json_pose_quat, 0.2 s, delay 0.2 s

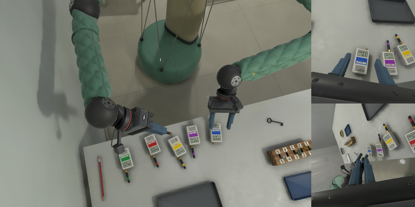R 726 485 240, -42 69 -59, 42 -43 -80, 7. L 530 633 80, 53 43 -73, 63 -78 1, 60. Camera 845 559 923, -25 -21 -95, -65 76 0
{"right": {"position": [0.726, 0.485, 0.240], "rotation": [0.442, -0.841, -0.297, 0.095], "gripper": 0.007}, "left": {"position": [0.530, 0.633, 0.080], "rotation": [0.119, -0.877, -0.311, -0.347], "gripper": 0.060}}

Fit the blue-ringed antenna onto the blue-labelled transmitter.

{"right": {"gripper": 0.000}, "left": {"position": [0.528, 0.633, 0.077], "rotation": [0.117, -0.882, -0.318, -0.327]}}
